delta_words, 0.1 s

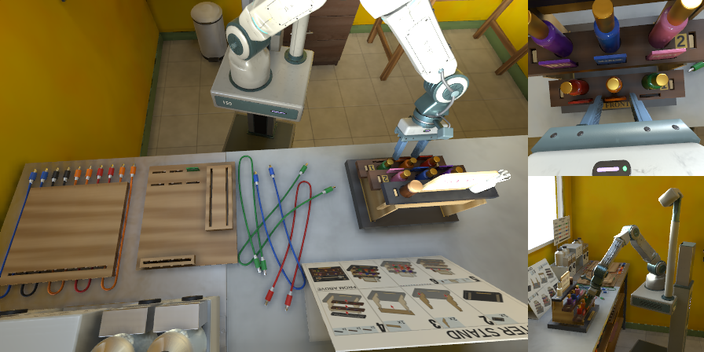R 440 633 345, 3 94 -34, -100 0 -7, 48. Base. Camera 740, 1 92 40, 100 -1 0

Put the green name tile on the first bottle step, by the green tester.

R left 29 up 21 away 10 B500500500
